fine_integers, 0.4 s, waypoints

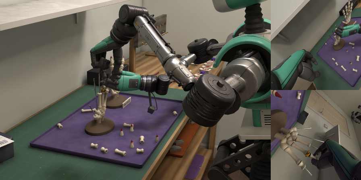R 598 14 186, 98 -20 -2, 20 96 19, 1, tips 15 35 124, 16 56 126, 7 45 62, -10 43 56, -22 42 51. L 460 300 304, 0 -1 -100, -94 33 0, 10, tips 15 -29 125, 15 -65 126, 6 -43 74, -10 -41 66, -22 -39 60. Base. Camera -6 1385 644, 31 -90 -31, -94 -34 3
59834,1371,18612,3139,15617,-89,68,1548,3485,12417,1598,5571,12604,652,4536,6228,-1004,4338,5610,-2192,4151,5086,46018,29982,30429,18127,-25621,80,1010,1513,-2897,12456,1528,-6472,12594,643,-4343,7426,-1028,-4052,6580,-2152,-3882,5969,0,0,0

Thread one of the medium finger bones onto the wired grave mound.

59830,1431,18295,3130,15628,-85,0,1536,4340,12167,1724,4718,12253,650,4539,6220,-1016,4361,5603,-2125,4069,5133,45996,29968,30399,18129,-25619,71,1065,1550,-2915,12455,1514,-6452,12588,610,-4310,7361,-1036,-3985,6558,-2074,-3878,5978,7,-9,-1
